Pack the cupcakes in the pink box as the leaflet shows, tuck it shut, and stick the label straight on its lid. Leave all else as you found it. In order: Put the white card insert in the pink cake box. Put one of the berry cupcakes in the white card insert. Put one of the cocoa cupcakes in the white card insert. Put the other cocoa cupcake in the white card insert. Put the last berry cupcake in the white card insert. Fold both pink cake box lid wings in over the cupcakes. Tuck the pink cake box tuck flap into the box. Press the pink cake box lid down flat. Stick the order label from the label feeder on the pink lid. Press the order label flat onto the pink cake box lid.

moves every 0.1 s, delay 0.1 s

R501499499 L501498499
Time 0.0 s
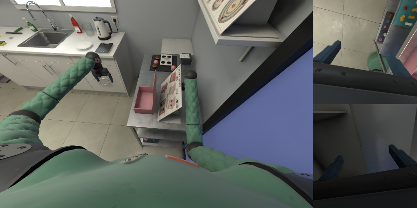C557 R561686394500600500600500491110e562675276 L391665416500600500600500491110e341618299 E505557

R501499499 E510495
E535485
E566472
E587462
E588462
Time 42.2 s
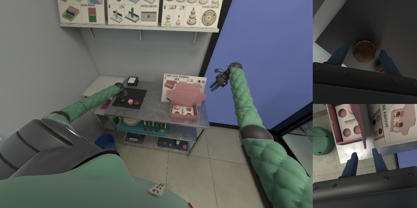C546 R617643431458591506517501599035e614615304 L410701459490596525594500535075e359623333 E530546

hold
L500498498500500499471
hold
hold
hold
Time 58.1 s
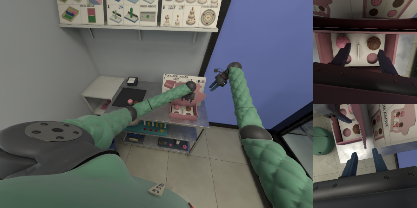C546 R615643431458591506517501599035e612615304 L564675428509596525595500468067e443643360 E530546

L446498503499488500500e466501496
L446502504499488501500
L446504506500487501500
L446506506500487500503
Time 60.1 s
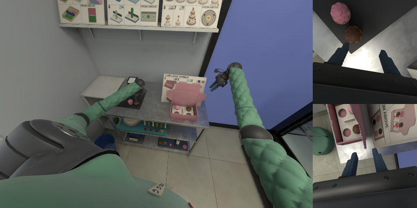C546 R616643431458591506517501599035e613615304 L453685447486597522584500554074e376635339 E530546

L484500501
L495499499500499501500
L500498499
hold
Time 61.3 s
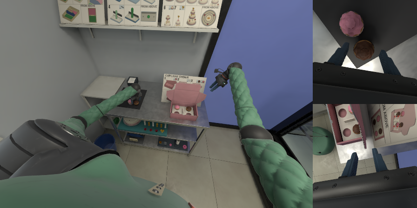C546 R617643431458591506517501599035e613615304 L446699448485597521581500558074e377639335 E530546

hold
hold
L500497498500500500473
hold
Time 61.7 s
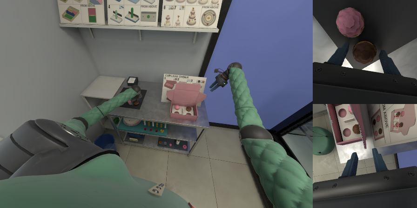C546 R616643431458591506517501599035e613615304 L446702448485596521581500558074e377639335 E530546

hold
hold
L500498499500500500497
hold
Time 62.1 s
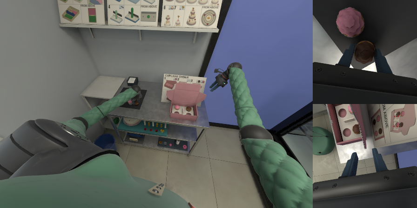C546 R616643431458591506517501599035e613615304 L446702448485597521581500558045e377639335 E530546

hold
hold
L501486498500501500500
L503474498500502500500
L510464497501505500500e500490512
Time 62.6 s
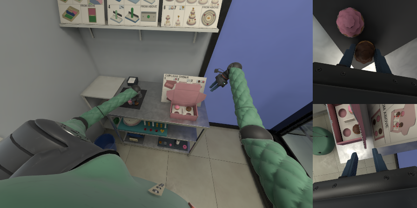C546 R616643431458591506517501599035e613615304 L446698448485597521582500557045e376638336 E530546

L519462493500508501500
L530462489500511501500
L541465486500512500500
L547473484500512500500
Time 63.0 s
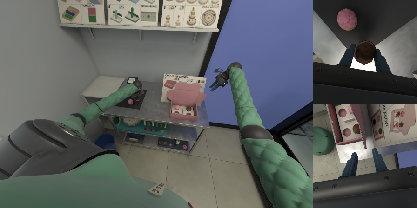C546 R617643431458591506517501599035e613615304 L456684445487596524589500546045e376634340 E530546

L549478484499512501500
L551483483499512501500
L551487483500511500500
L552491482500512500500
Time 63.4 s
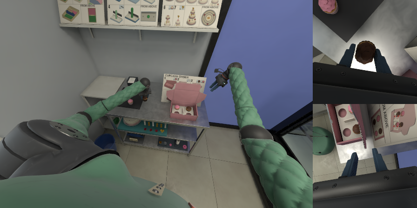C546 R616643431458591506517501599035e613615304 L476676439490596525595502530045e386637345 E530546

L552493482500512500500e534508515
L553492482500512500500
L554492481500512500500
L553492482500512501500
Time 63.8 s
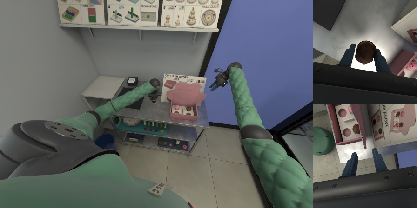C546 R616643431458591506517501599035e613615304 L498673431495596526599502513045e398641349 E530546

L553493481500512501500
L552494482500511500500
L553497481500512500500
L552501482500512500500e541504511
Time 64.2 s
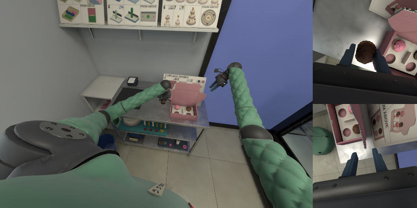C546 R616643431458591506517501599035e612615304 L520671424498596527600503497045e413644353 E530546

L552508482500512500500
L548517484500512500500
L544525485500512500500
L533532488500511501500
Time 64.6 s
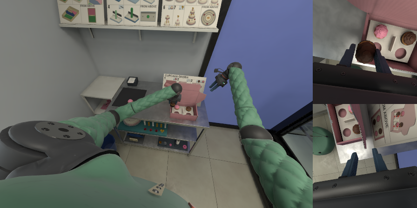C546 R616643431458591506517501599035e612615304 L541677418502596526598504479045e426647355 E530546

L521535492500509500500
L510532496500506500500
L503524498500503500500
L500513498
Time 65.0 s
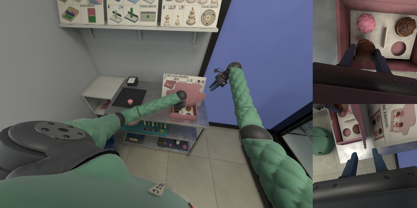C546 R615643431458591506517501599035e612615304 L549691415504597526595505468045e430650352 E530546

L500504498
hold
hold
hold
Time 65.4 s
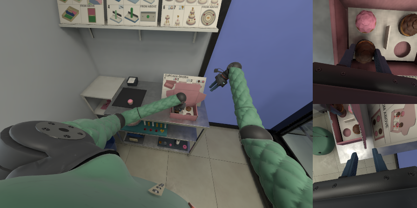C546 R615643431458591506517501599035e612615304 L549694415504597526594504467045e430650352 E530546

L500504498
L500509498
L500510498
L501507499500498499500
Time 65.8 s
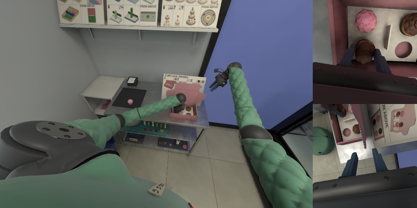C546 R615643431458591506517501599035e612615304 L549697415504597525594504467045e430651351 E530546

L501505499500495498500e508502500
L500503498500492498500
L499501499500490497500
L499502499500488497500
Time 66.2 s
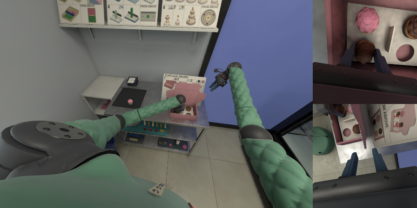C546 R615643431458591506517501599035e612615304 L549699415505597526597502475045e430653349 E530546

L499503499500487497500
L500503498499487497500
L500503499499487497500
L500504499500489497520
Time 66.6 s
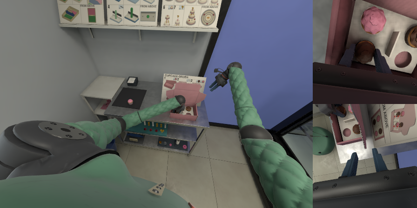C546 R615643431458591506517501599035e612615304 L549701416505597525600497494045e432656345 E530546

L500503498500493498500
hold
hold
L500496499
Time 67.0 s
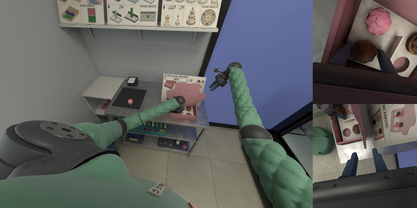C546 R615643431458591506517501599035e612615304 L548702415505597525600495502065e433657344 E530546

L500487499
L500477499
L500472499
L500473499
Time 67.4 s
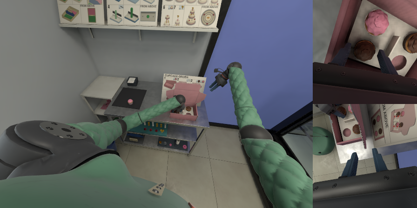C546 R615643431458591506517501599035e612615304 L548698415505597525600495502065e433657345 E530546

L501483498
hold
hold
L500498499
